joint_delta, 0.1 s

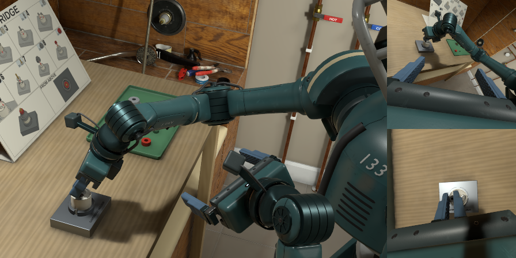R joints 56 33 -51 95 -142 94 56, 579 -205 90, 45 -11 -89, -23 -97 0, 10. L joints 42 20 -20 144 -113 88 36, 340 11 303, 36 -85 -39, -79 -50 35, 110. Torso joints 369. Base. Camera 495 687 870, -13 -81 -57, -99 9 9

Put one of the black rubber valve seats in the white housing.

R494501498499496492501498 B500500500
